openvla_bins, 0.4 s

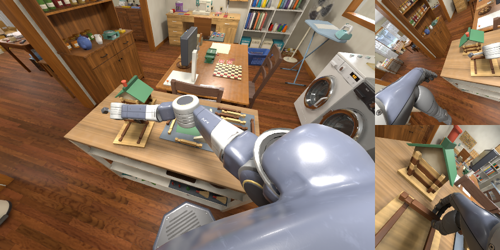R -286 -29 761, 1 58 81, 13 -81 58, 11, tips 15 34 124, 24 60 125, 6 59 126, -10 43 56, -22 42 51. L -473 11 269, 0 62 78, 47 69 -55, 96, tips 15 12 123, 21 -106 124, 4 -106 125, -13 -107 122, -28 -104 102. Base. Head -28 51. Camera 646, 0 -62 -78

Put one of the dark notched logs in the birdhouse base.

129 136 139 128 125 123 0 128 128 128 128 128 128 128 128 128 128 128 128 128 128 128 128 128 128 128 128 128 255 128 128 128 128 128 128 128 128 128 128 128 128 128 128 128 128 128 128 128 128
